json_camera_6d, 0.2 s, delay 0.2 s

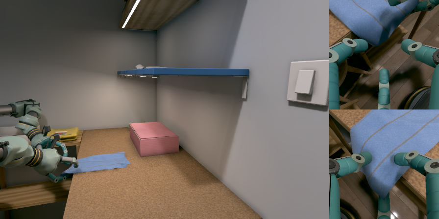R -375 230 814, 37 44 82, 64 52 -57, 36, tips 0 -28 145, 22 12 145, -22 12 145. L -470 224 894, 72 64 -27, -14 -25 -96, 55, tips 0 36 147, 31 -18 147, -31 -18 147. Base. Camera 385, 1 -99 -17
{"right": {"position": [-0.375, 0.230, 0.814], "rotation": [0.676, -0.731, 0.088, 0.637, 0.521, -0.567], "gripper": 0.036, "thumb": [0.000, -0.028, 0.145], "index": [0.022, 0.012, 0.145], "middle": [-0.022, 0.012, 0.145]}, "left": {"position": [-0.470, 0.224, 0.894], "rotation": [0.679, -0.728, 0.092, -0.141, -0.252, -0.957], "gripper": 0.055, "thumb": [0.000, 0.036, 0.147], "index": [0.031, -0.018, 0.147], "middle": [-0.031, -0.018, 0.147]}, "base": [0.000, 0.000, 0.000]}

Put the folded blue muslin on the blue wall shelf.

{"right": {"position": [-0.379, 0.228, 0.808], "rotation": [0.677, -0.731, 0.087, 0.637, 0.522, -0.568], "gripper": 0.033, "thumb": [0.000, -0.026, 0.146], "index": [0.020, 0.011, 0.146], "middle": [-0.020, 0.011, 0.146]}, "left": {"position": [-0.470, 0.224, 0.894], "rotation": [0.679, -0.728, 0.092, -0.141, -0.252, -0.957], "gripper": 0.055, "thumb": [0.000, 0.036, 0.147], "index": [0.030, -0.018, 0.147], "middle": [-0.030, -0.018, 0.147]}, "base": [0.000, 0.000, 0.000]}
